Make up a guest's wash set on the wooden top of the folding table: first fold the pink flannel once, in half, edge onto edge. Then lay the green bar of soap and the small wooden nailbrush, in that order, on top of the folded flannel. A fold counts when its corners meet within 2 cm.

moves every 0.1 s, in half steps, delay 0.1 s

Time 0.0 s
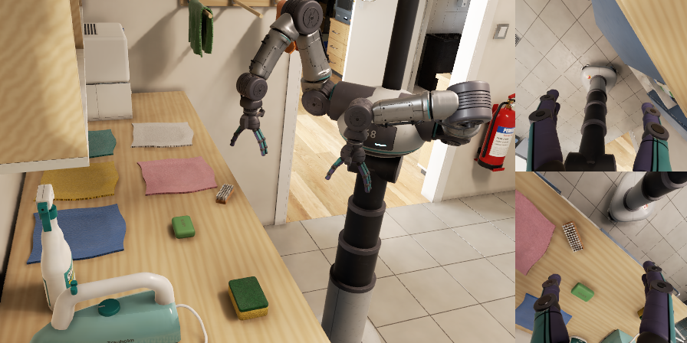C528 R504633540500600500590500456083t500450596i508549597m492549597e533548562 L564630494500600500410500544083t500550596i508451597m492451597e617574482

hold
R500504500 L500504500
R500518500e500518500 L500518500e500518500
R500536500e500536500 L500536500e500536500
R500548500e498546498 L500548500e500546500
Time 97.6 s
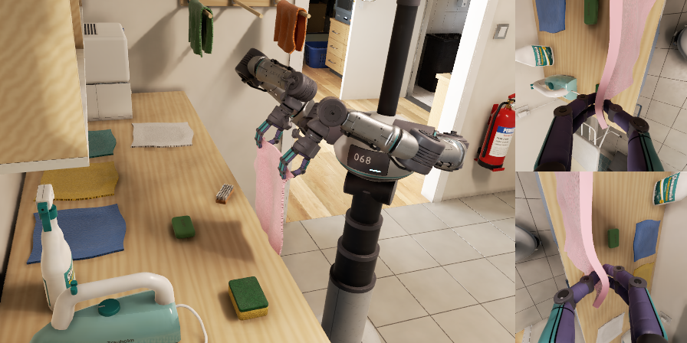C528 R512621520451585484419448473001t500494596i508506597m492507597e505587575 L526621481450585483581552527001t500506596i508493596m492492597e599604486

hold
Lt500498499m500503499
L500500500i500502499
hold
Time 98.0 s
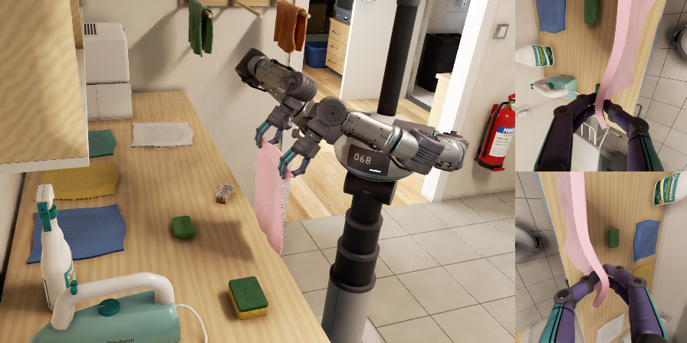C528 R512621520451585484419448472001t500494596i508506597m492507597e505587575 L526621481450585483581552527001t500506596i508493596m492492597e599604486

hold
Lt500497499
Lt500496498i500503499m500504498
hold
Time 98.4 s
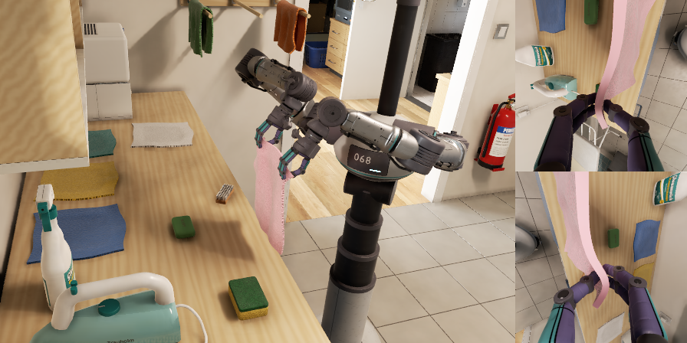C528 R512621520451586484419448472001t500494596i508506597m492507597e505587575 L526621481450585483581552527001t500506596i508493596m492492597e599604486

hold
Lt500495498i500504499m500505498
Lt500493497i500506498m500506498
Lt500492497m500507498
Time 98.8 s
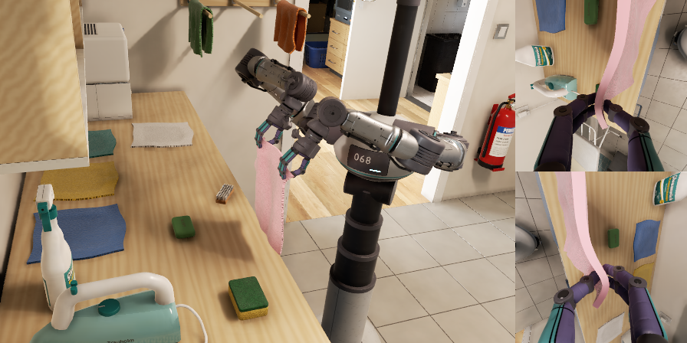C528 R512621520451586484419448472001t500494596i508506597m492507597e505587575 L526621481450585483581552527001t500506595i508494596m492493597e599604486

hold
Lt500494497i500504498m500506497
Lt500495498i500503499m500505498
Lt500496498i500502499m500504498
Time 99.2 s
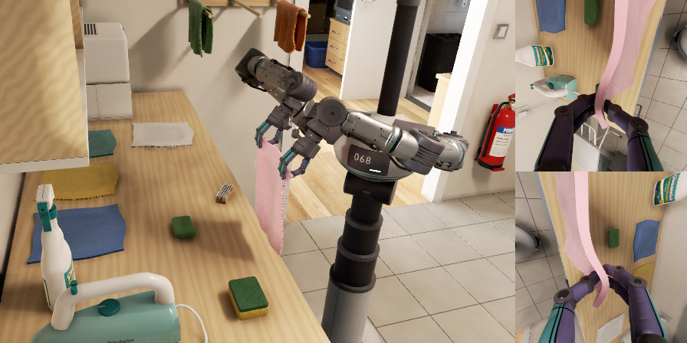C528 R512621520451586484419448472001t500494596i508506597m492507597e505587575 L526621481450585483581552527001t500505596i508494596m492493597e599604486

Lt500497499m500503499
Lt500498499i500502499
hold
Lm500502499
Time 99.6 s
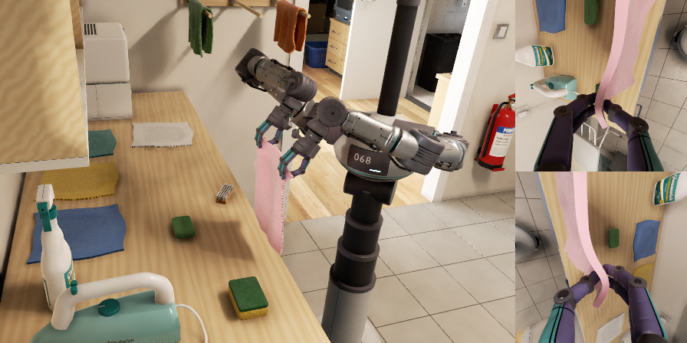C528 R512621520451586484419448472001t500494596i508506597m492507597e505587575 L526621481450585483581552527001t500506596i508493597m492492597e599604486

Lt500498500i500501500
Lt500499500
R500512502 L500512500
R498532502 L498532500
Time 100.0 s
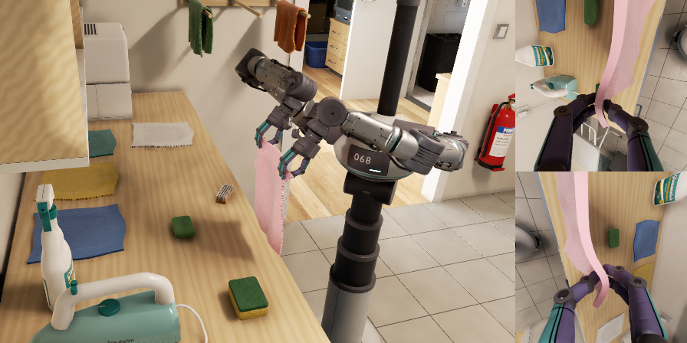C528 R512621520451585484419448472001t500494596i508506597m492507597e505587575 L526621481450585483581552527002t500506596i508493597m492492597e599604486

R494546502 L494546496
R488548500 L490548494
R478548496498500502500 L482548490
R470548492498500504500 L472548488498500504500
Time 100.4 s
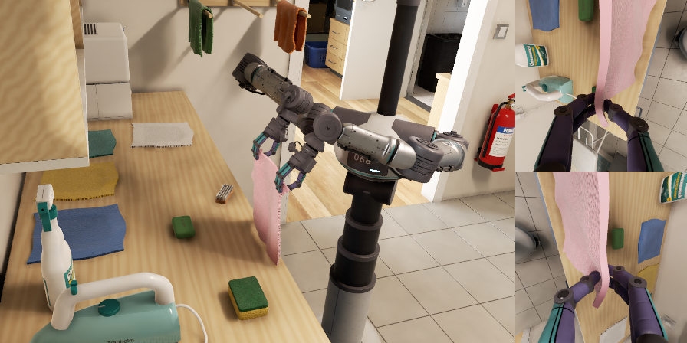C528 R510631520451585484419448473001t500494596i508506597m492507597e503590574 L524631480450585483581552527002t500506596i508493597m492493597e599609484

R464548488498500504500 L464548484498500506500
R460546486498500506500 L460546484498500506500
R460546486498500508500 L460546486498500506500
R462548488498500510500e486530490 L462548488496500508500
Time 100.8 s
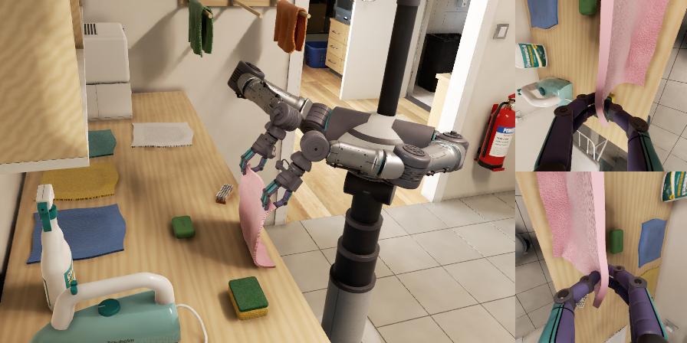C528 R504640518448584482421445473002t500494596i508506597m492507597e500596574 L517640477448583482579555527002t500506596i508493597m492493597e594614487

R464550488496500512500 L464550488496500512500
R466552488494500516500 L466552488494500518500
R474552492494498516500 L474554492494500518500
R484552494494498514500 L484552494496500514500
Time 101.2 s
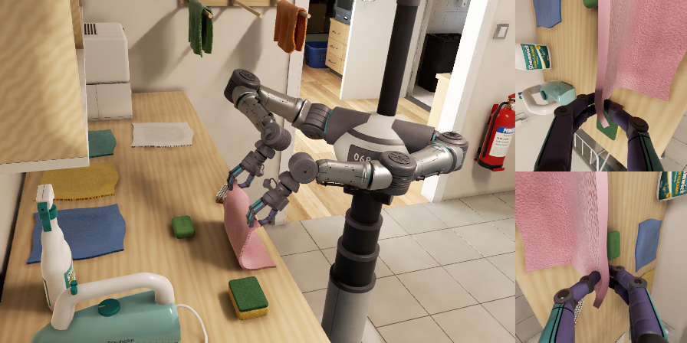C528 R495652515439577480427436475001t500494596i508507597m492507597e497601571 L508652474439577479573564524002t500506596i508493597m492493597e590621491

R496552498496500508500 L496550498498500508500
R508550504 L508550502
R518544506 L518546506
R524538508 L524538508500500498500
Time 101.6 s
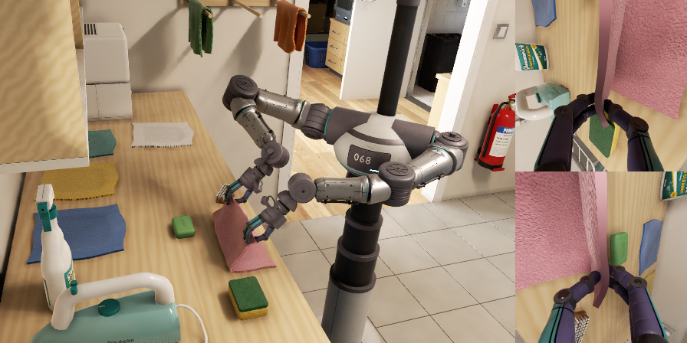C528 R494663515436574478430432476001t500494596i508507597m492507597e496605567 L508663474435573479569568524002t500506596i508493597m492493597e591628490

R528532510502500498500 L528530510
R530526512502500496500 L530528510502500496500
R524518508 L524520508
R512508504500500498500
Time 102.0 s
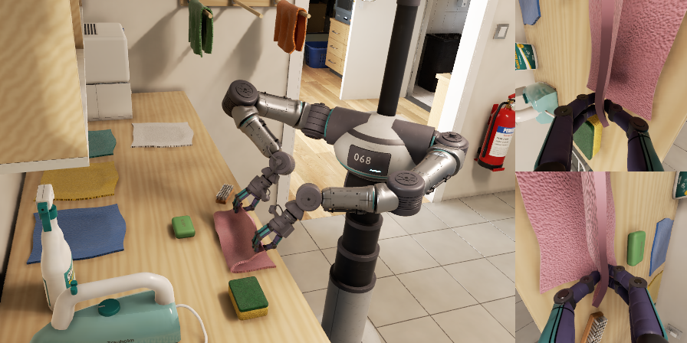C528 R500669517437575479429434476001t500494596i508507597m492507597e496607561 L514669476437575479571566524002t500506596i508493597m492493597e596631485

hold
hold
hold
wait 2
R512506504502502496500 L510506502500502496500
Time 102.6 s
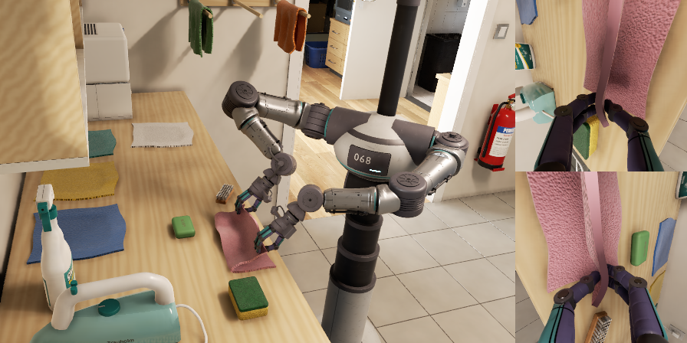C528 R501670517438575479429434476001t500494596i508507597m492507597e496607560 L514670476437575479571566524002t500506596i508493597m492493597e597632485

R526512506502504492500 L520514504500504494500
R532516506504504490500 L522518504502504494500
R528516506504504490500 L518518504502504494500e514516494
R522518506502504492500 L514518502502504496500e508516496
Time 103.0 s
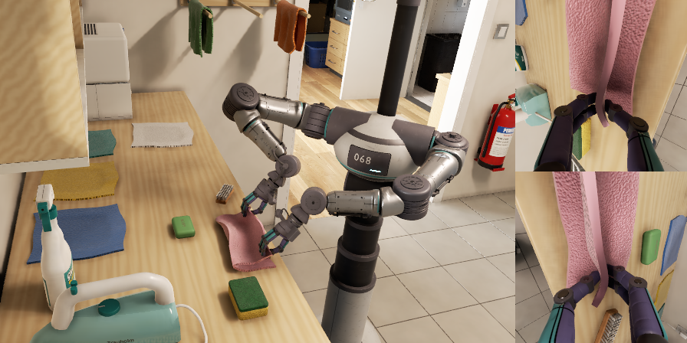C528 R506673518441579482425439476001t500494596i508507597m492507597e497607557 L518673477439577481574563523002t500506596i508493597m492493597e599632483

R518518504502504494500 L512518502502504496500
R512512502502502496500
hold
hold
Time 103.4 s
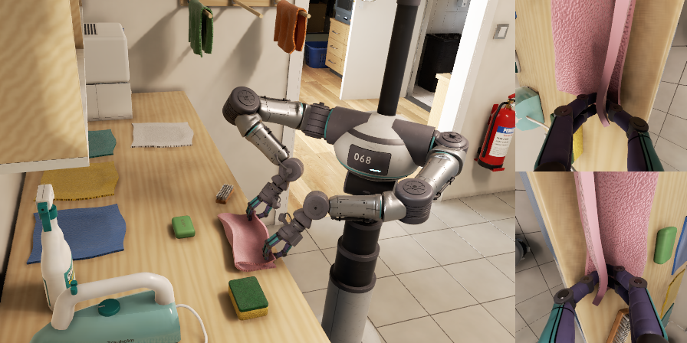C528 R509676519444581484422442477002t500494596i508507597m492507597e497609553 L520676477441579483576561522002t500506596i508493597m492493597e600634482

R500500500 L500500500
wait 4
R500498500
Rt500498500i500501499m500502500 L500496500t500501500i500499500m500499500
R500496500t500493500i500505500m500506500 Lt500506500i500495500m500495500
Rt500490500i500509500m500509500 L500496502t500510500i500491500m500492500
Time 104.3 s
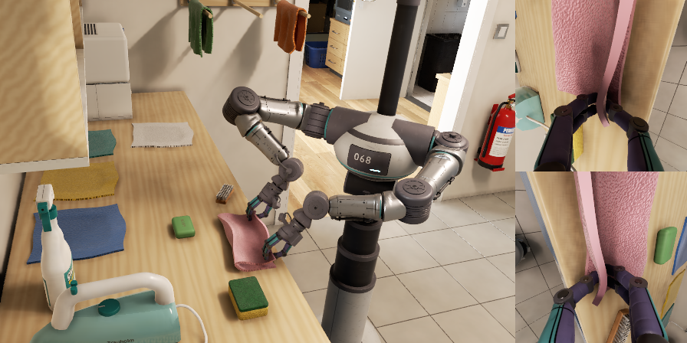C528 R509676519444581484422442477003t500493596i508507597m492508597e497609553 L520675477441579483576561522003t500507596i508492597m492492597e600634482

R500496502t500491500 L502496502t500509500m500492500
L502496500
R500496500
R502496500500500498500 L502496500
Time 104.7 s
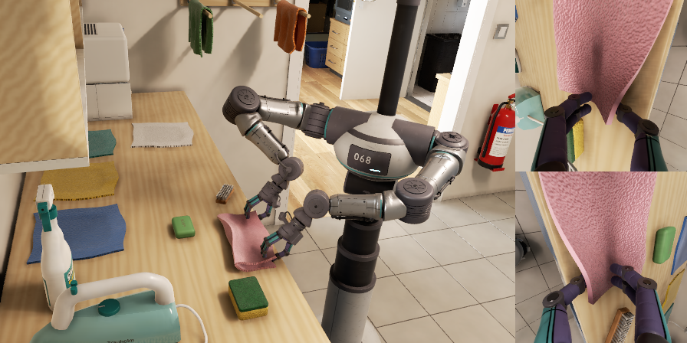C528 R509675519444581484422442477020t500484596i508515597m492515597e497608554 L520675477441579483576561522019t500516596i508485597m492485597e601634482

R514490506502500492500 L510492504
R528482510504500486500 L518488508
R532474512504500482500 L524486508
R524464512506500478500e494488538 L524482508
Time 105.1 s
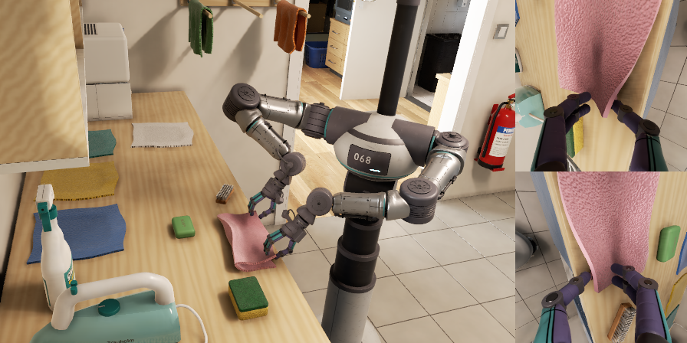C528 R513672520450585486418448476022t500483596i508516597m492516597e497607555 L523673478441579483576561522021t500517596i508484597m492484597e602633481

R506448514508500474500e492490566 L524480508
R488436514510496472500e492496584 L524476508
R478446510510484476500 L526468506
R474464502508472482500 L526460506
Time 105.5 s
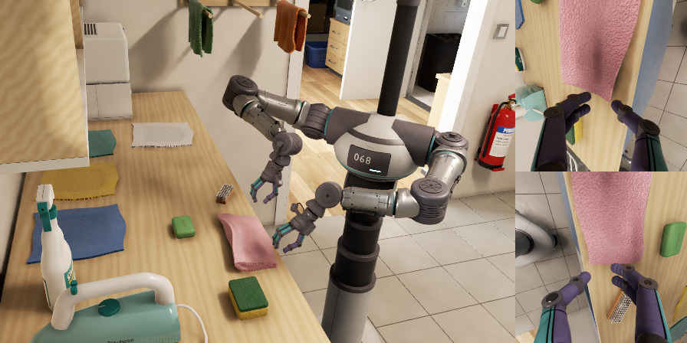C528 R513661523467594490411466471022t500483596i508516597m492516597e496605568 L528668480441579483576561522021t500517596i508484597m492484597e607631477

R468474498508466488500 L530456502
R464478496508466488500 L534456498
R462478496508466488500 L540456492
R460478496508466488500 L546456486
